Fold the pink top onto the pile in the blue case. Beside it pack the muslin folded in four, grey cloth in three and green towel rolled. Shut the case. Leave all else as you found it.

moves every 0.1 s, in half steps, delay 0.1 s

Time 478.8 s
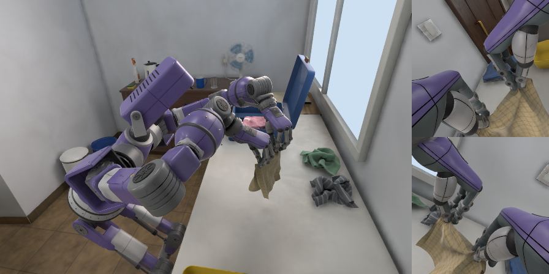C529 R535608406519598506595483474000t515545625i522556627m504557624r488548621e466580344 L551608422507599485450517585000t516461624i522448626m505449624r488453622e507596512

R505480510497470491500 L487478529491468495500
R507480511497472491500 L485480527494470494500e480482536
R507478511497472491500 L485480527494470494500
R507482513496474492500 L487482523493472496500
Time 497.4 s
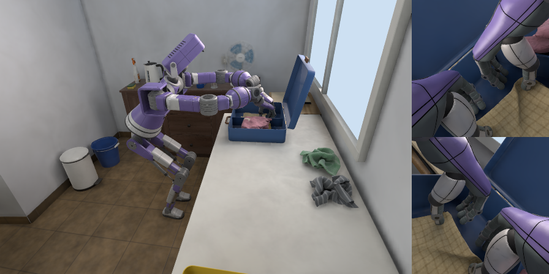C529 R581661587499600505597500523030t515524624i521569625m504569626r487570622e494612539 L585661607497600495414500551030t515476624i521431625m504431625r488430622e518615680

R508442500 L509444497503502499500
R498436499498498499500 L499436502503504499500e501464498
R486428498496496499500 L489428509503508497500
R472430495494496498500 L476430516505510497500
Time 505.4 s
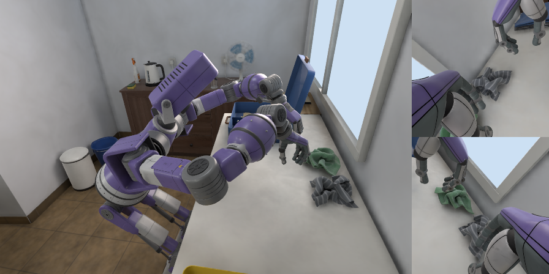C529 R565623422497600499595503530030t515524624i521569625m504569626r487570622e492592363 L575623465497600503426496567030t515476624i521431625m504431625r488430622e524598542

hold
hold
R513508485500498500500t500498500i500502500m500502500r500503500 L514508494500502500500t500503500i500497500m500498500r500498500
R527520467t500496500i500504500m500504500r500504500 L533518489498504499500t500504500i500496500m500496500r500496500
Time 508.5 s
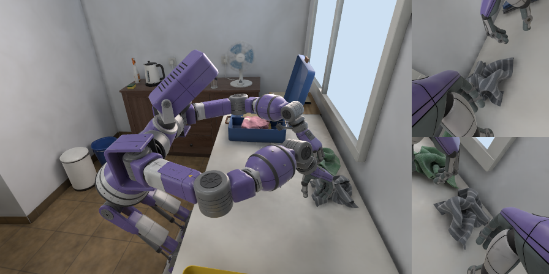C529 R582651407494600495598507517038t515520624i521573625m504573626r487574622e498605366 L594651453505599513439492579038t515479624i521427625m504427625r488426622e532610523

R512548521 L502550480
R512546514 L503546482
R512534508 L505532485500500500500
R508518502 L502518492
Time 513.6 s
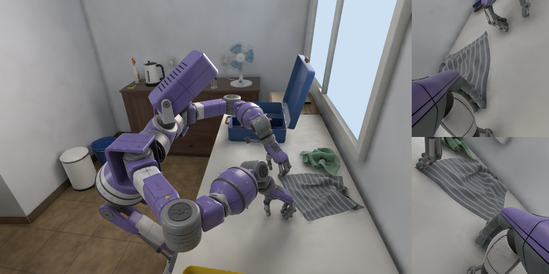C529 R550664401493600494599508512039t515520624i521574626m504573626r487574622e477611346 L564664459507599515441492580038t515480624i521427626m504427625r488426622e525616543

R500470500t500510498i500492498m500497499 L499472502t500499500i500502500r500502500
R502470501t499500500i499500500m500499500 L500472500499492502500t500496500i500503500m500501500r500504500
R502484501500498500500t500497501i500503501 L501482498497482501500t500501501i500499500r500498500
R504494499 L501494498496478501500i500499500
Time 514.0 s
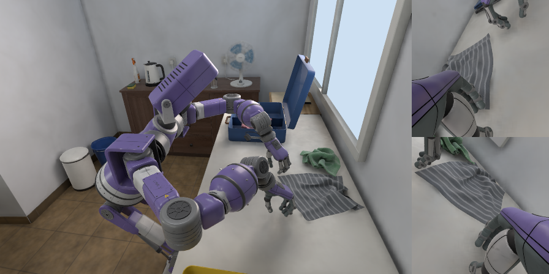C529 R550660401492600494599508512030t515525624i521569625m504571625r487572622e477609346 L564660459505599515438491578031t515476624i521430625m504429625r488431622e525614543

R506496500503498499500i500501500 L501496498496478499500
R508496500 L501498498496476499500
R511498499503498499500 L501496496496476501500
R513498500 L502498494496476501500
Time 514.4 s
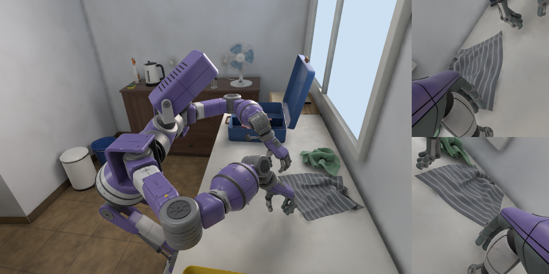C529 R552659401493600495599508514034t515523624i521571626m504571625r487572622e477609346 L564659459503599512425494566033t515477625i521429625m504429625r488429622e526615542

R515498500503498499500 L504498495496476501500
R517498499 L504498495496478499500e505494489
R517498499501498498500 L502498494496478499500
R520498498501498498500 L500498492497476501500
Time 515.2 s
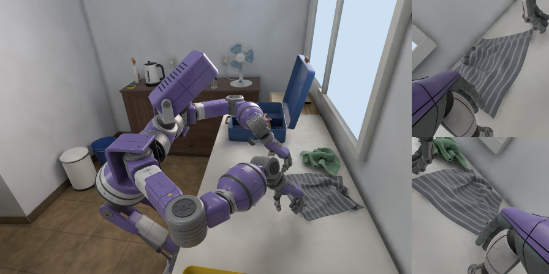C529 R559658400495600497598506517034t515523624i521571626m504571625r487572622e481610349 L565658456499600507407496538033t515477625i521429625m504429625r488429622e528615536

R530498499501498498500e515496511 L504500489496476499500
R532500499503498499500e519494514 L504500489496476501500
R534498498503498499500 L504500487496476501500
R536500499503498499500 L504500487498476499500
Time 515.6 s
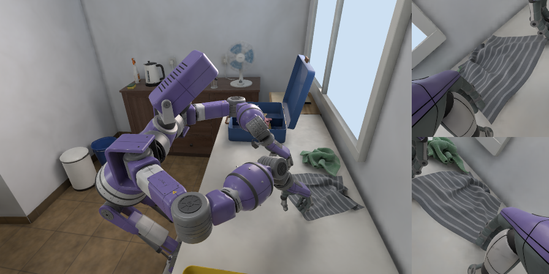C529 R565658400495600498598505518034t515523624i521571626m504571625r487572622e483610351 L566658454498600504403497524033t515477625i521429625m504429625r488429622e530615533

R536502499501498498500 L502502486498478499500
R532500497501498498500 L504500489496482499500
R526500498 L503500490496486501500
hold
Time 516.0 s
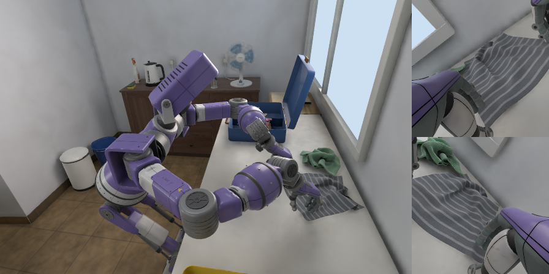C529 R573658400496600499598504520034t515523624i521571626m504571625r487572622e488610355 L567658451498600501400498507033t515477625i521429625m504429625r488429622e531616527

R504500499 L501500498500498500500
hold
hold
R502512501501500498500 L500512500e501498498
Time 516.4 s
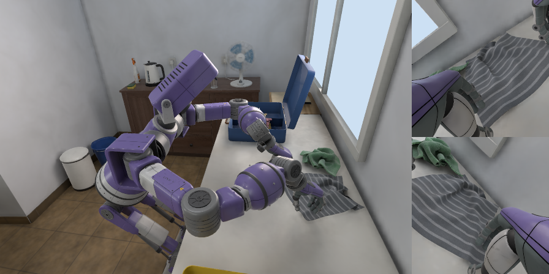C529 R574658400496600499598504520034t515523624i521571626m504571625r487572622e488610355 L567658450498600500400498505033t515477625i521429625m504429625r488429622e531616526

R503524499 L499524497
R503534499 L501532498501498498500
R503530499501500498500 L501530496
R503518499 L501518498
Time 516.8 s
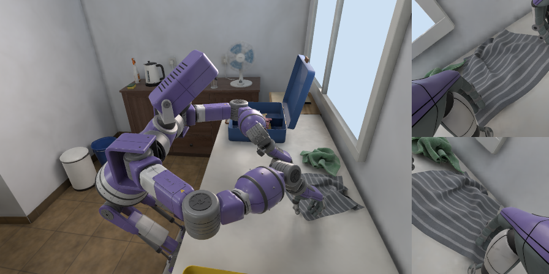C529 R575663400497600499598503520034t515523624i521571626m504571625r487572622e488613355 L567663450499600501400498504033t515477625i521429625m504429625r488429622e531617526

hold
hold
R500500500
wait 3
R502502501
hold
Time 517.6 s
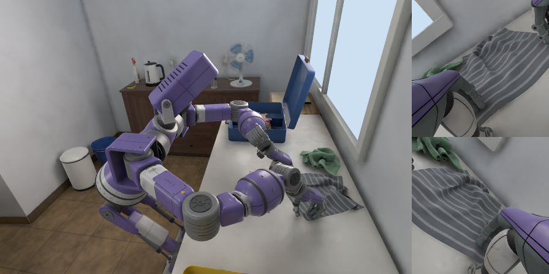C529 R575665399498600500598502520034t515523624i521571626m504571625r487572622e488614355 L567664450499600501400499504033t515477625i521429625m504429625r488429622e531618526

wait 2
R500502500 L500502500
R500504500 L500506500
R500506500 L500508500
R498506499m500501500 L498508499
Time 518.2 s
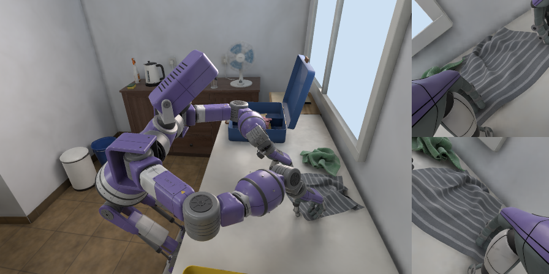C529 R575665399498600500598502520033t515523624i521571625m504571625r487572622e488614355 L567665450499600500400499504033t515477625i521429625m504429625r488429622e531619526

R498508499 L498510499m500499500
hold
R500508500
hold
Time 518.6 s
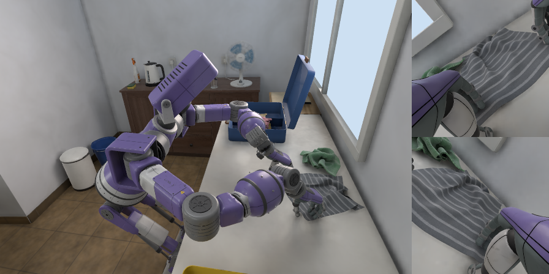C529 R575665399499600500598501520034t515522624i521571625m504571625r487572622e488614355 L567665450500600500400500504033t515477625i521429625m504429625r488429622e531619526

Li501500500
Ri501500500m500501501
Lm500499501
Rt500505500i500495500m500496500r500495500 Lt500494500i500504501m500504501r500505500
Ri500496500 Li500504500
Rt500505500i500495500m500496500r500494500 Lt500494500i500505500m500505500r500505500
Rt500505500i500496500m500496500r500494500 Lt500495500i500506500m500505500r500505500
Rt500504500i500496500m500496500r500494500 L499508502t500495500i500505500m500505500r500505500
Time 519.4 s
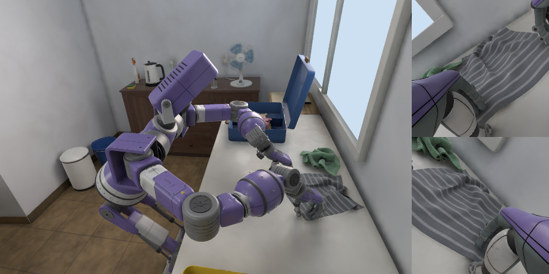C529 R575665400499600500598501520025t515527624i521567625m504567625r487566622e488615355 L567665450500600500400500504024t515472625i521433625m504433625r488434622e531619526

Rt500504500i500496500m500496500r500494500 Lt500495500i500505500m500505500r500505500
Rt500504500i500496500m500496500r500494500 Lt499495500i500506500m500505500r500505500
R498508499t500505500i500496501m500496501r500494500 Lt499494499i500505500m500505500r500505500
R498510499t500505500i500496501m500496501r500494500 Lt500494499i500505500m500505500r500505500
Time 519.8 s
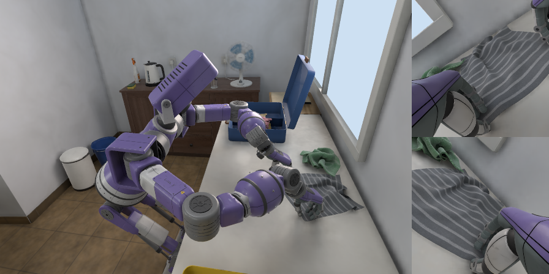C529 R575665400499600500598501520013t515533625i521561625m504561625r487558622e488615355 L567665450499600500400499504010t515465625i521440626m504441625r488441622e531619526

Rt500505500i500495500m500496500r500494500 Lt500495500i500505500m500505500r500505500
Rt500505500i500493500m500495500r500494500 L498508499t500496500i500505500m500505500r500505500
R499510497t499505500i500494500m500495500r500494499 L498510499t500495500i500506500m500505500r500505500
Rt500506500i500494500m500495500 Lt500493499i500506499m500506499r500506500
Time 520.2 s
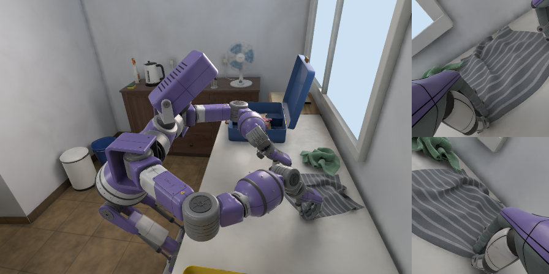C529 R575665400499600500598501520003t515538625i521555626m504556626r487550622e488614355 L567665450499600500400499504001t515462625i521446626m504445626r488447622e531619526

Rt500507500i500498499m500494500 Lt500493500i500506499m500505500r500505500
R498510499t500504499m500494499 Lt500493499m500505500
Rt500505498i500496498m500496499 Lt501491497i499505498m500502499
Rt501518493i499487496m500496497 Lt503475490i498516493m501507496
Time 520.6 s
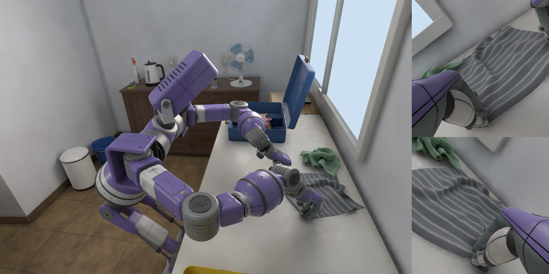C529 R575665400499600500598501520000t515539626i521556627m504551626r487547621e488614355 L567665450499600500400499504000t514458626i522449626m504451626r488452622e531619526

Rt503532485i498480492m501493495 L499508502t505463482i497522489m501510494
Rt505541478i497475488m501490494 Lt507461480i498524488m501511494
Rt505540479 L501508503
hold
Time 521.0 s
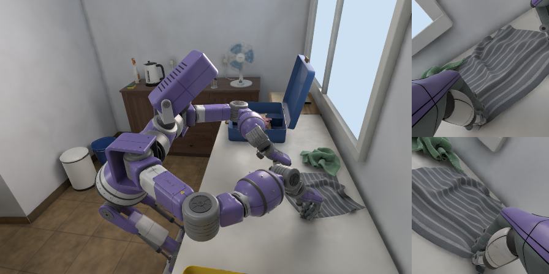C529 R575665400499600500598501520000t515540625i523553626m505549624r487547621e488614355 L567665450499600500400499504000t513452624i522451625m504451625r488453622e531619526

hold
Rt507530482i496477489m500493496 L501510498
hold
Lm501511494
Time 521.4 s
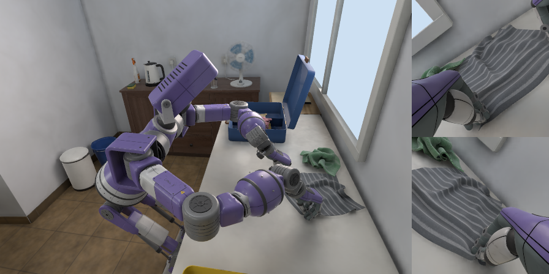C529 R575665400498600500598502520000t514551622i522547624m504550624r487547621e488615355 L567665450499600500400499504000t513452624i522451625m504452625r488453622e531619526

Rt506527484 L500508500
R501508498
hold
L498510499
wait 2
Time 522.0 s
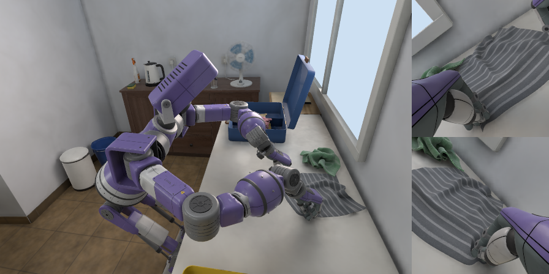C529 R575665400498600500598502520000t513552621i522547624m503549624r487547621e488615355 L567665450499600500400499504000t513451624i522451625m503452625r488453622e531619526

R501510498
hold
hold
R501508498
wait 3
R501488498 L500490500
R499468497499500502500 L500470500
R501452498 L500454500
R498450499499498502500 L499452502
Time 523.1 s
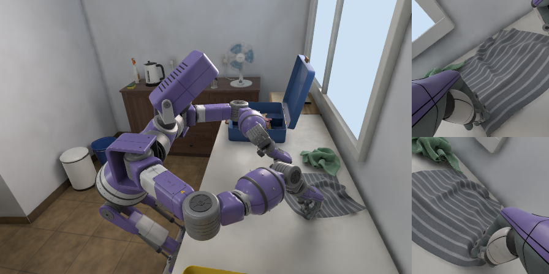C529 R575660399498600500598502520000t513552621i522547624m503550624r487547621e488612355 L567660450499600500400499504000t513451624i522451625m503452625r488453622e532617526

R500468500 L500470500499502502500
Lt502504501i499498500m501497500r500496500
Rt504511495i498492496m502496498r500504500 Lt502505500
Lt502504500m501498500
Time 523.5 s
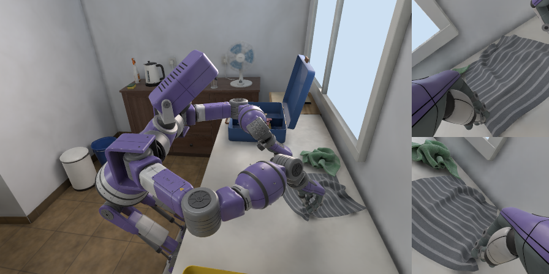C529 R575656399497600499598503521000t513552621i522548625m503550624r487548621e488611355 L567656450498600500400498505000t514455624i522448626m504450625r488450622e532615526

Rt504514493i498490495m501495498 Lt503483492i498513495m501505498
Rt505518490i498487494m501493497 Lt504473487i498518492m501508496
Rt503512493i499490496m500495498 Lt503484493i499511495m500504498
Rt502505496i500495498m500497499 Lt502496498i500505498m499501500
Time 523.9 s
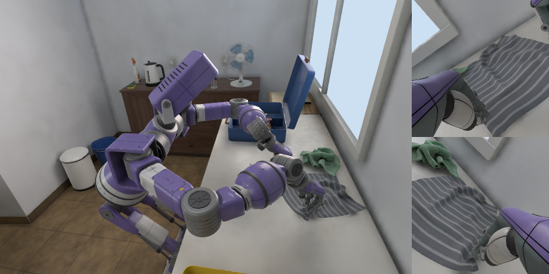C529 R575656399497600499598503521000t514552621i522548625m504551625r487551621e488611355 L567656450498600500400498505000t513453623i521448626m504450625r488449622e532615526

Rt500498499i500499500m500499500 Lt501502500i501502500m499499501
Rt499495501i500502501m500501501
Rt499495501 Lt500501499
R502500501t499495501i501503501m499503502r500501501 L502500501t500501499i500500499m499498500r500499500
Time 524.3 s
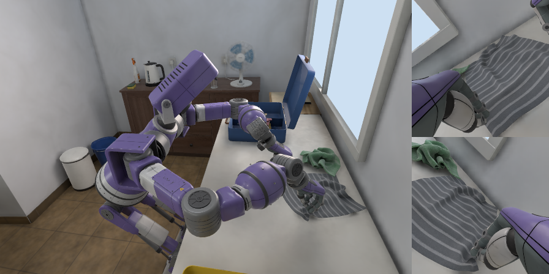C529 R575656399497600499598503521000t514549621i523549625m503550624r487551621e488611355 L567656450498600500400498505000t514456623i522448626m503450626r488449622e532615526

R506496502t498486501i502510502m498510502r500508501 L508496502500498500500t500509501i501492501m499491501r499492500
R510494503500498500500t498474502i503520504m499518503r500518501 L512494502t501520501i502483502m500483501r500486500
R513492504t498471501i502525502m499518501r500520500 L516492501501498498500t501523501i501480501m501481501r500483500
R515492505501496498500t500481501i500519501m501514500 L518492502501498498500i500481499m501486499r501489500
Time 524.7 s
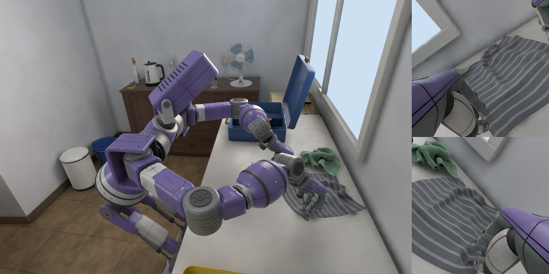C529 R577655400497600499598503521024t511527622i526566629m502566627r487567622e490610357 L569655450498600500400498504023t514474624i523437629m503434627r488435622e532615525

R515490505t501492500i498509498m501509499 L520490502500496500500t500507500i499491498m501492499r500491500
R515490505500496500500t502498501m501504499 L521490500t501502500i499494498
R517490505500496500500i498500498 L521490500501498498500t501500500i499498499m500499500
R517490505m501500500 L520490502501498498500
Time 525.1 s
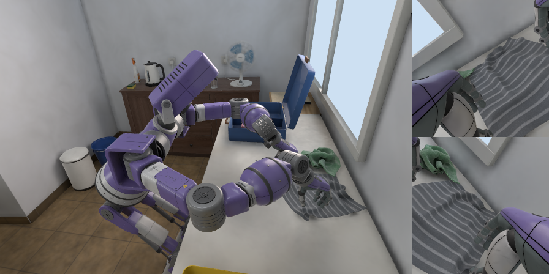C529 R580653401497600499597503524040t513519623i523574627m503574626r487573622e492610359 L573653450498600500400498502040t514481624i522426626m504426626r488427622e532614524

R515492505501496498500t501501501i499500499 L518490502e501488496
R515490505t501501501i499500500 L518490502500498500500t501499501i499501500m501501500
R516492503501496498500 L518492502501496498500
R515492505t501501501i499499500 L518492502t500499500
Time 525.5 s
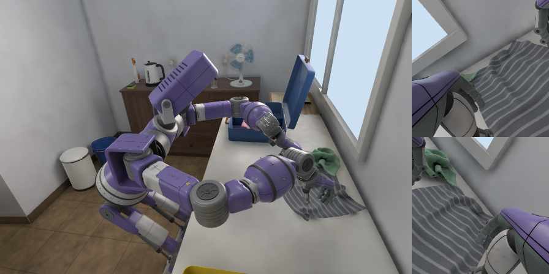C529 R583651402498600500596502526039t514520624i522574626m504574626r487573622e494610361 L577651451499600501400499500039t515480625i521427626m504427626r488426622e532612523

R511494504500498500500i499499499 L516492501
R510494503 L510494501
Rt501500500 L504498499
hold
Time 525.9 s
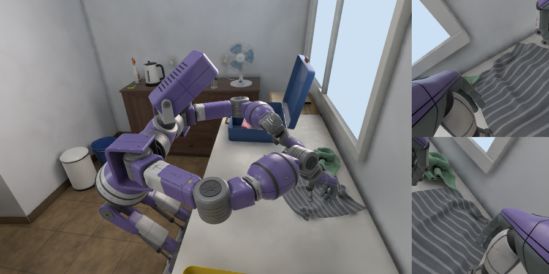C529 R585650403498600500596502528038t515520625i521573625m504574626r487573622e496609363 L580650451499600501400499499037t515479624i521427626m504427626r488426622e532611522

L500500500
L500500500500498500500
hold
hold
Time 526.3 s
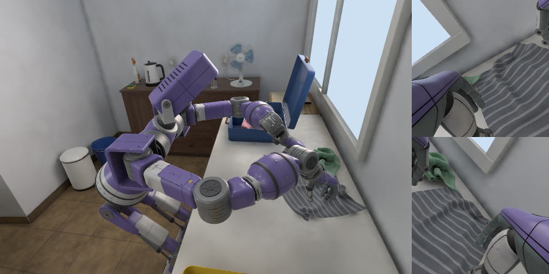C529 R585650402498600500596502528038t515520625i521573625m504574626r487573622e496609363 L580650451499600501400499499037t515479624i521427626m504427626r488426622e533611522

R502512501 L501512498500502500500
R501524503 L504526495
R503536503500502500500e500510500 L507538492498502499500
R506540502e503510503 L506542487498504499500
